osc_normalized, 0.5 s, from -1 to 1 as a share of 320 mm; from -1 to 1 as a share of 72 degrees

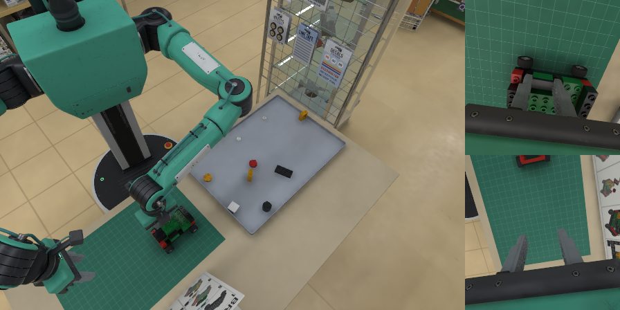R 643 -263 213, -3 26 -97, 99 14 1, 46. L 583 -49 66, 0 0 -100, -14 99 0, 31. Base. Camera 977 -63 963, -45 32 -84, 56 83 1

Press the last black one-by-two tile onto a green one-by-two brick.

[0.000, 0.000, 0.000, 0.000, 0.000, 0.000, 0.17, 0.001, -0.002, 0.000, 0.000, 0.000, 0.000, 0.16, 0.000, 0.000, 0.000]
